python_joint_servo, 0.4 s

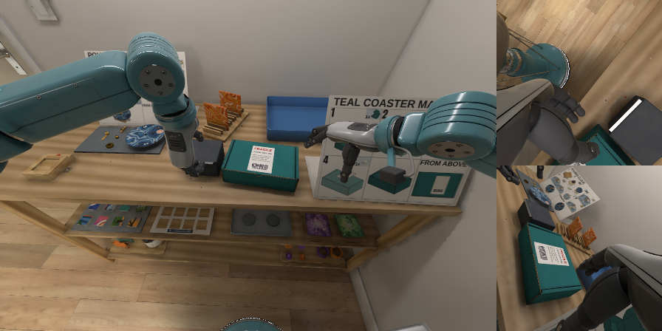R joints 56 75 -36 139 61 -66 36, 458 -243 174, 19 5 -98, 89 42 19, 96, tips 15 -12 123, 21 106 124, 4 106 125. L joints 102 24 -78 103 86 -96 -121, 523 63 185, 68 -25 -69, 66 -22 72, 44, tips 15 -17 124, 21 -77 125, 4 -77 126. Torso joints 230. Base. Camera 179 -12 484, 68 -10 -73, -14 -99 0
right.servo_j([0.973, 1.306, -0.627, 2.432, 1.072, -1.144, 0.637])
right.gripper.move(0.096)
right.move_thumb(0.015, -0.012, 0.123)
right.move_index(0.021, 0.106, 0.124)
right.move_middle(0.004, 0.106, 0.125)
left.servo_j([1.785, 0.413, -1.369, 1.793, 1.503, -1.681, -2.114])
left.gripper.move(0.044)
left.move_thumb(0.015, -0.017, 0.124)
left.move_index(0.021, -0.077, 0.125)
left.move_middle(0.004, -0.077, 0.126)
torso.move(0.230)
base.move(0.000, 0.000, 0.000)

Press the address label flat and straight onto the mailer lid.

finish()
